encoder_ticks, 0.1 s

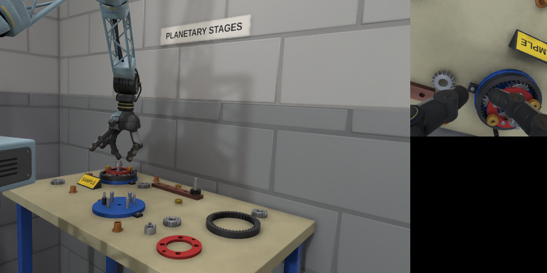R joints 9 42 21 99 -17 37 -71, 765 87 130, 7 7 -99, 0 100 7, 24, tips 0 -25 176, 30 124 157, 0 23 178, -30 123 158. Torso joints 583. Base. Camera -239 -569 348, 94 31 -11, 32 -95 5
2156,2527,2284,3175,1858,2474,1238,24,0,-25,176,30,124,157,0,23,178,-30,123,158,583,0,0,2048

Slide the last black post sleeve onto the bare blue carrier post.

2113,2572,2259,3083,1860,2496,1292,24,0,-25,176,30,124,157,0,23,178,-30,125,157,583,0,0,2048
